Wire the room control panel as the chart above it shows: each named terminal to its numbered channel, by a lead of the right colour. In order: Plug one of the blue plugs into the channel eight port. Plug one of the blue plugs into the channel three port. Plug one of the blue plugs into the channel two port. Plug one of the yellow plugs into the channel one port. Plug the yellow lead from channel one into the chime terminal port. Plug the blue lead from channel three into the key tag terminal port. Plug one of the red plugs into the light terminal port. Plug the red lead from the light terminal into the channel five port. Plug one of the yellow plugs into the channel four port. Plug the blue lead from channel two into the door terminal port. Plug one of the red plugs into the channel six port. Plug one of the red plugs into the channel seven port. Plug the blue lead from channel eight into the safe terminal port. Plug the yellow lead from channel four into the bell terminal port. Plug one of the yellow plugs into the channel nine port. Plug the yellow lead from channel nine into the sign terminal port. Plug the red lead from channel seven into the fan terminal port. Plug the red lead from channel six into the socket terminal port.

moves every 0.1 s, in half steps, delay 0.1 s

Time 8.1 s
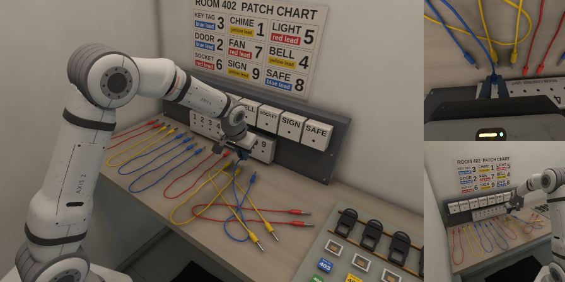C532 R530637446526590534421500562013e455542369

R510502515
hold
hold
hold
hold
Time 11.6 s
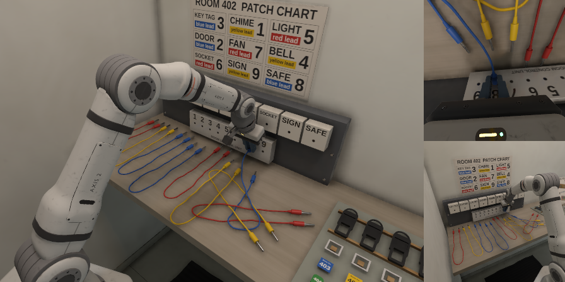C532 R538638457526590534422499562013e462549378

hold
R500500500500500500500
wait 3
R500500500500500500513
hold
hold
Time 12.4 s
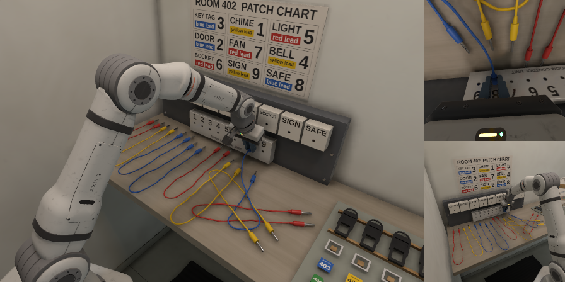C532 R538638457526590534422500562018e462548377

hold
R499496498
R494480492502500499500
R486464486
R467456485
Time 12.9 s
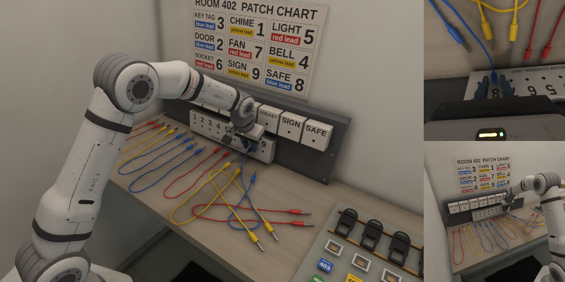C532 R537636456527590535422500562026e461548377

R448464496
R420480513
R401498523
R390506529
R389508531
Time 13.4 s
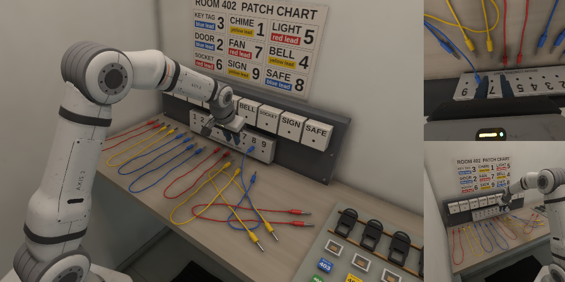C532 R519630458527590534422500562026e451542372

R389508531
R387508532
R388506533
R391508531
R407516528500500503500
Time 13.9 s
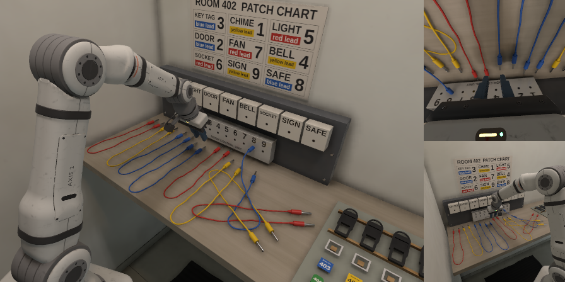C532 R491632466528590534422500562026e439538371

R430524528
R463534524
R488538520
R502526512
hold
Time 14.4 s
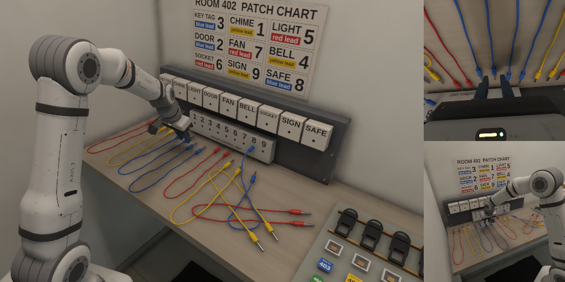C532 R479639472527590534422500562026e436540377

R502500499
hold
hold
hold
R506520508
R514542514
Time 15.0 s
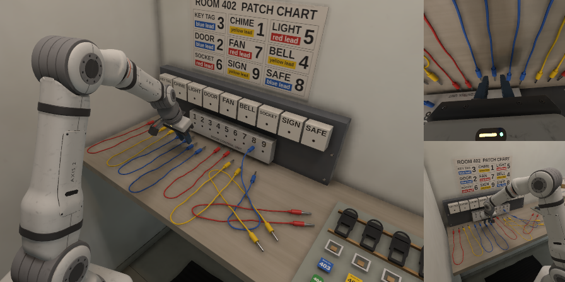C532 R479640472527590534422499562026e436540377

R517552517498502501500
R514544514
R506526508
R503510503
hold
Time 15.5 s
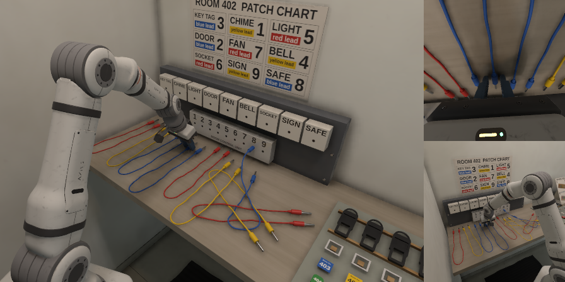C532 R483650476526591533422499563026e440545385

hold
R500500500500500500474
hold
hold
hold
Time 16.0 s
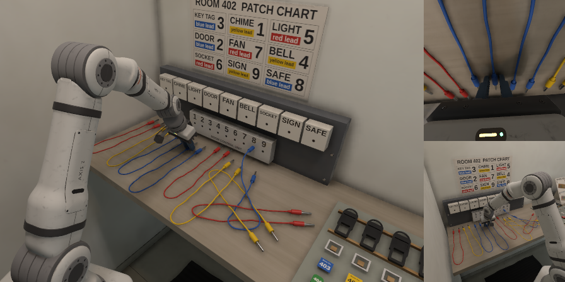C532 R483650476526591533422499563017e440545385

hold
hold
R497490497
R492472491
R498454488
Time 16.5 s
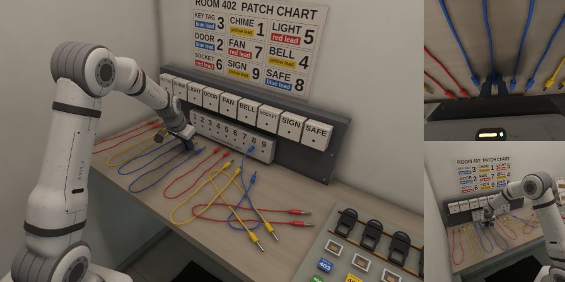C532 R482649476526591533422499563012e440544385

R517446492
R537452504
R552466520499498498500
R552482530
R542496533
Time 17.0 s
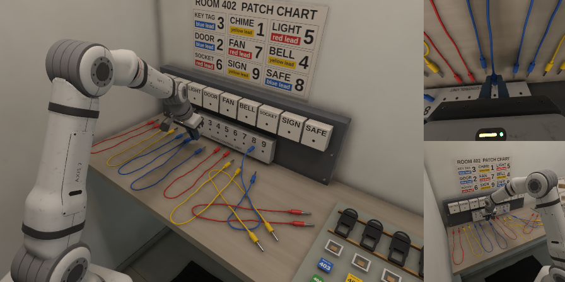C532 R489638477526591533422500562012e440543381

R524500524
R510502512
hold
hold
hold
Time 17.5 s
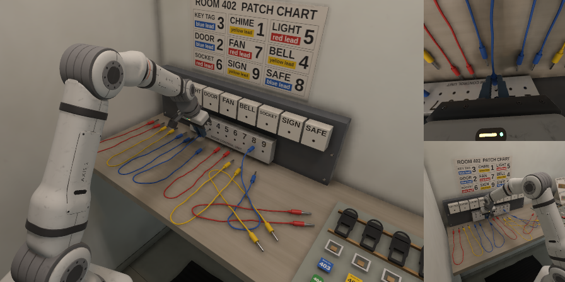C532 R494638481527591533422500562012e444546385

hold
R500498500
R501498504501500502500
R503498507
R506500508
R508500509
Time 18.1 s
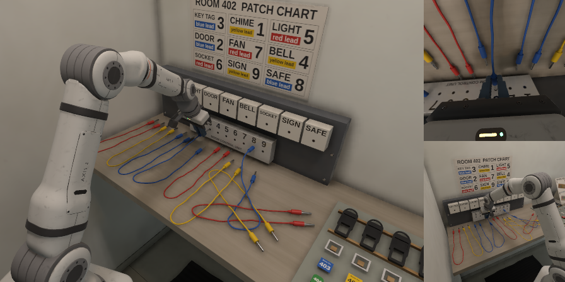C532 R494638482526591534422499562012e444546386

R508500509
R508500509
R508498509
R508498509
R508500509
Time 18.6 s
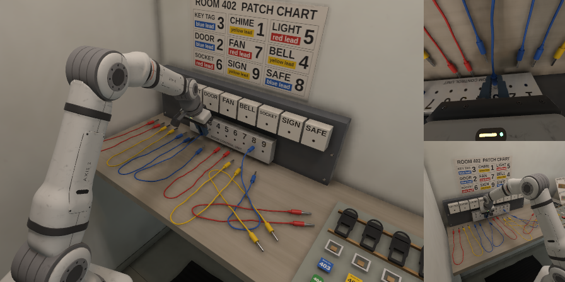C532 R496638484526591534422499562012e445547388

R509500511
R510500512
R510500512
R510500512
R511500514
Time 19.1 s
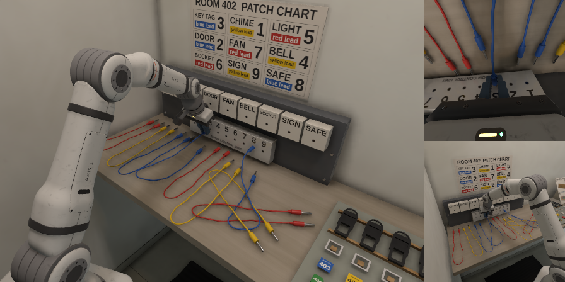C532 R497638486526591533422499562012e446549389

R514500517
R515500519
R514500517
hold
R504500505
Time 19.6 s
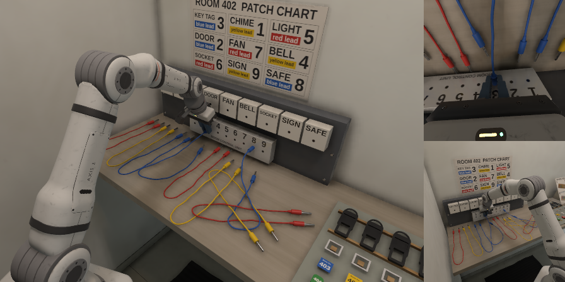C532 R499638488525591533422499562012e447550391

R501500502
R499500498
R497500497
hold
hold
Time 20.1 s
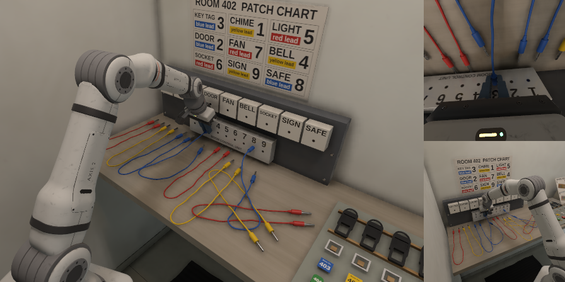C532 R499638488526590534422499562012e447550391

R500498500
hold
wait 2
R499500498500500500514
hold
hold
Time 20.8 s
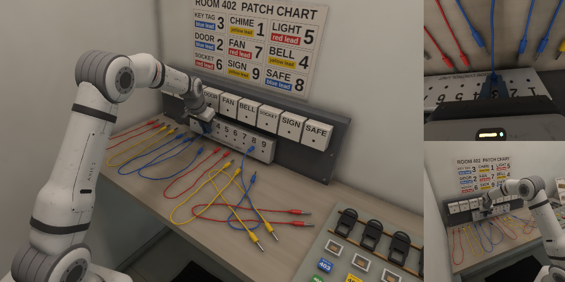C532 R499638488526591534422499562012e447550391

hold
R500498500
hold
R497492497
R493474488
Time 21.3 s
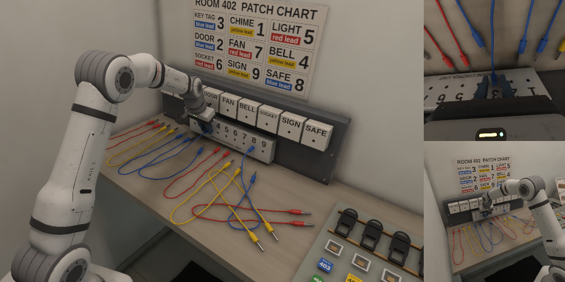C532 R499638488526591533422499562026e447550391

R479460481
R460456479
R437466482500502500500
R412484483500504500500
R405500487
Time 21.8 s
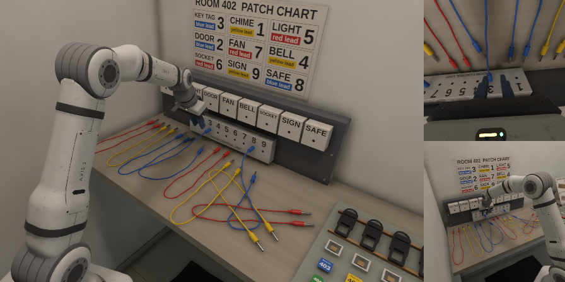C532 R489629484526590534422499563026e442545384

R414510492500502500500
R439518498500502500500
R471526505498504501500
R493528508498502501500
R502518506
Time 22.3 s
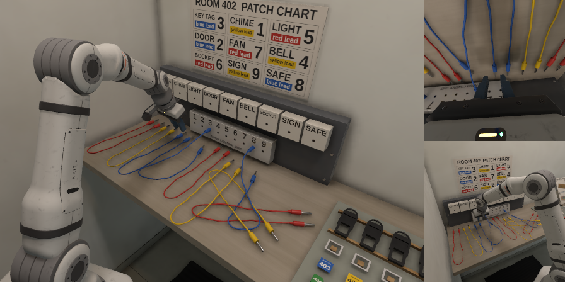C532 R473634483527591532424500565026e434542382

hold
hold
hold
R508516507
R513534513500502500500
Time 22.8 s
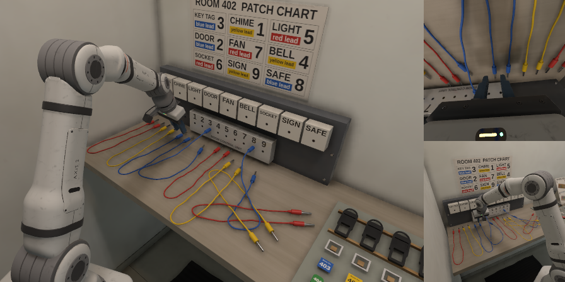C532 R474635483527591532424500565026e435543383

R518554522
R520562525
R519554521
R514540514
R505518506
